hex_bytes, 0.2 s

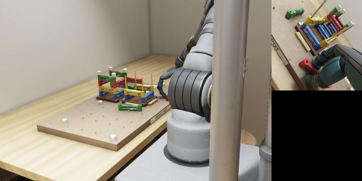R 109 389 1136, 0 100 0, -97 0 26, 24, tips 13 21 104, 17 58 105, 4 58 106. Base. Camera 1230, -1 31 95, 100 5 0

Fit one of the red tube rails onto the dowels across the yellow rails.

800800800800800800D4A7FE85080C80D7CC80D8007BE7FF800800800
